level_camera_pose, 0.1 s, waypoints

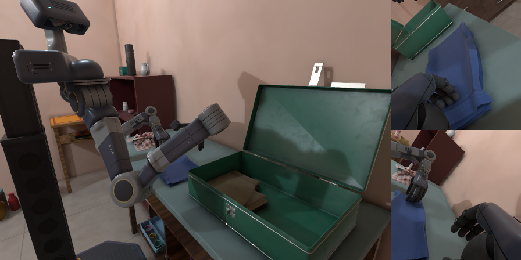R 6 257 723, -6 88 46, -11 -47 88, 41, tips 15 19 124, 21 75 126, 4 75 125, -13 75 122, -28 77 110. L -202 429 1059, 6 99 -8, -58 10 81, 51, tips 15 -14 124, 21 -80 125, 4 -80 125, -13 -81 122, -28 -83 109. Base. Camera 450, -1 28 96, 100 3 0
R501564431494588546489453588041t500500500i500500500m500500500r500500500l500500500 L449607515506599492442510581051t500500500i500500500m500500500r500500500l500500500 B500500500

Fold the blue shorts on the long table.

L450608514507599491443511581049t500497500i500501500r501506500l500506500
